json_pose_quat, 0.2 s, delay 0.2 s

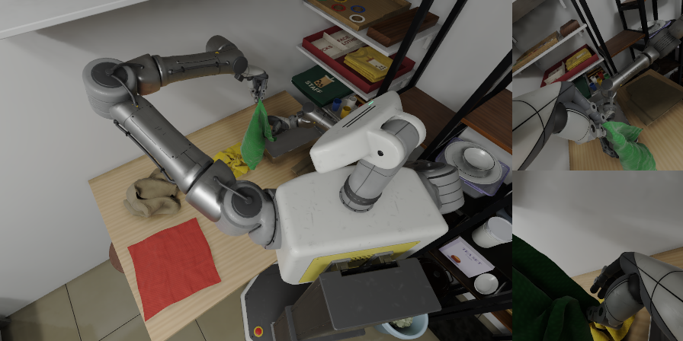R 634 86 174, -55 78 -31, 82 58 0, 22, tips 15 32 134, 25 70 135, 7 69 135, -11 70 131. L 594 109 422, -9 -4 -100, -42 91 0, 0, tips 18 -47 135, 28 -56 136, 6 -55 136, -11 -52 131. Base. Camera -163 246 1087, 55 -10 -83, -16 -99 2
{"right": {"position": [0.634, 0.086, 0.174], "rotation": [0.523, -0.371, -0.718, -0.270], "gripper": 0.022, "thumb": [0.015, 0.032, 0.134], "index": [0.025, 0.070, 0.135], "middle": [0.007, 0.069, 0.135], "ring": [-0.011, 0.070, 0.131]}, "left": {"position": [0.594, 0.109, 0.422], "rotation": [0.048, 0.214, -0.976, 0.012], "gripper": 0.000, "thumb": [0.018, -0.047, 0.135], "index": [0.028, -0.056, 0.136], "middle": [0.006, -0.055, 0.136], "ring": [-0.011, -0.052, 0.131]}, "base": [0.000, 0.000, 0.000]}

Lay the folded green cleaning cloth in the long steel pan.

{"right": {"position": [0.632, 0.085, 0.175], "rotation": [0.516, -0.313, -0.769, -0.210], "gripper": 0.021}, "left": {"thumb": [0.020, -0.063, 0.129], "index": [0.023, -0.044, 0.132], "middle": [0.006, -0.049, 0.133], "ring": [-0.011, -0.051, 0.131]}}
